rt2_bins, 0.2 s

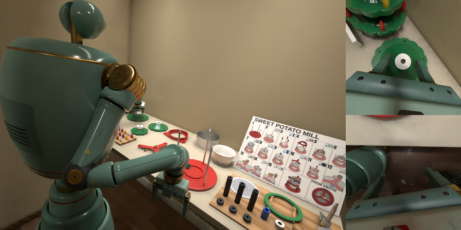R 60 -450 0, 0 0 -100, 0 -100 0, 110. L 721 177 59, 55 33 -77, 52 -85 0, 67. Base. Camera -387 -610 508, 87 37 -32, 42 -90 11

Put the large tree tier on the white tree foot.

0 128 128 128 128 128 128 0 129 128 123 128 128 128 99 128 128 128
